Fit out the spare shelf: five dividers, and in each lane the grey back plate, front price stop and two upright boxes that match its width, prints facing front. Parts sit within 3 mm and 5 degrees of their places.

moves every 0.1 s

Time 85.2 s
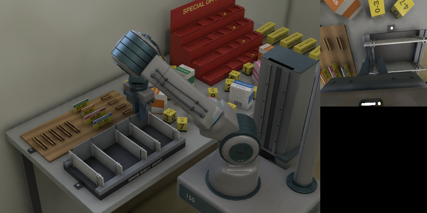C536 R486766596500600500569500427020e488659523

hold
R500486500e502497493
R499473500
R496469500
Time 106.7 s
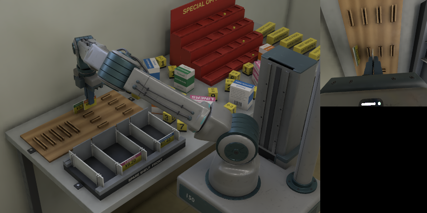C536 R441763616500600500569500427003e475683540

R532474466e510464461
R536479462e514463460
R538482460e518464461
R539485460e520466462
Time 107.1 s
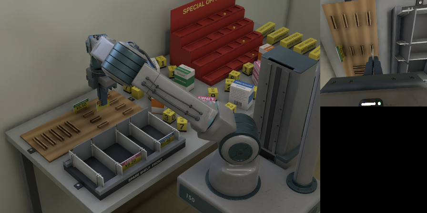C536 R456755601500600500569500427003e481668525

R539488459e523468463
R539490459e525469465
R539492458e528471466
R539494458e531473467
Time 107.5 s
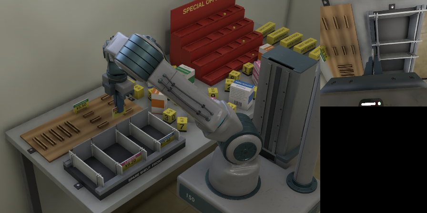C536 R472751584500600500569500427003e491655510

R540496459e533475469
R540499459e534477471
R539502459e534479473
R536508461500499499500e531484477
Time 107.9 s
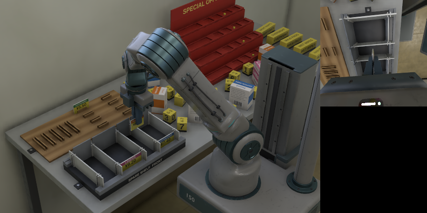C536 R488751568500600500569500428003e505645498

R532513466e525489482
R522518478
R511519488
R504513496
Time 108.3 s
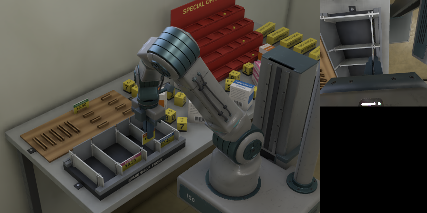C536 R495758560501600500569499428003e511642494

hold
hold
hold
hold
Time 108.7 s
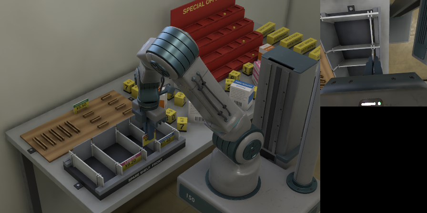C536 R496759560501600500569499428003e511642495

hold
R499501500
R499503501
R499506501
R500508500
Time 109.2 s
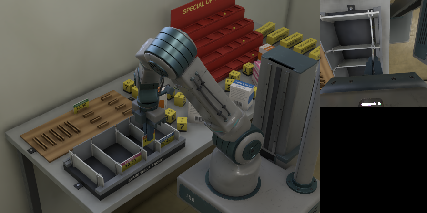C536 R495760560501600500570499428003e510643496

R500513500500501500500
R500517500
R500522500
R500523500
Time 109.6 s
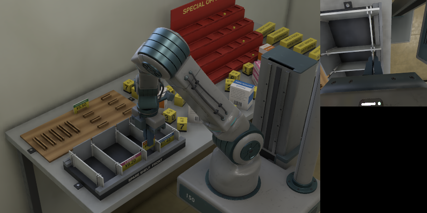C536 R495766560501600500569499428003e505645499

R500520500
R500515500
R500509500
R500505500
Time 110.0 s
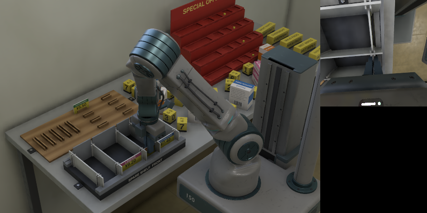C536 R495773560501600500569499427003e501648502

R500502500
hold
R500501500500500500500
hold
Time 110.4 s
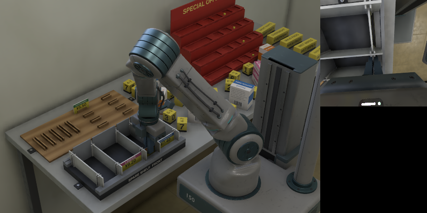C536 R495773560500600500569500428003e501648503

hold
R500500500
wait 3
R500500500500500500517
hold
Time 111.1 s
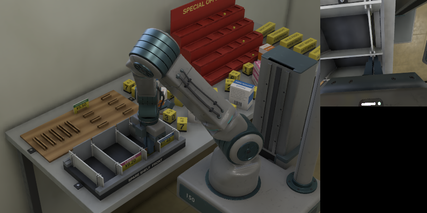C536 R495773560501600500569499428010e501648503

hold
hold
hold
hold
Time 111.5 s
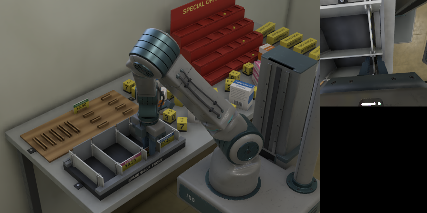C536 R495773560501600500569499428020e501648503

R500486500
R499473501
R496468504
R490472511
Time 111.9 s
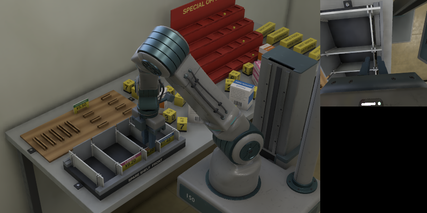C536 R495765560500600500569500428020e507644499

R479478522
R470482532
R464487538
R462491540
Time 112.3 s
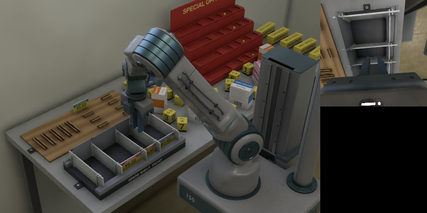C536 R484757572501600500569499428020e501647502

R462495541
R462497541e470525526
R461498541e471526527
R460500540e474527529
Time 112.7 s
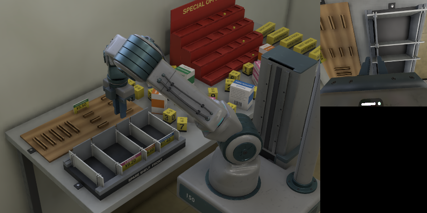C536 R468756588501600500569499428020e489657513

R461501541e478527532
R462503541e480529534
R462504541e482530536
R461506540e484532538
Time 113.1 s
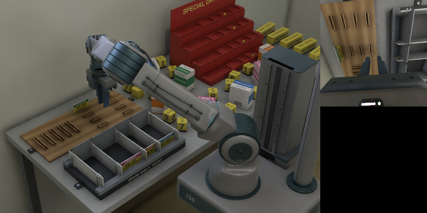C536 R453756605501600500569499428020e480669527

R461508540e487535540
R462510540
R463514539
R466518536
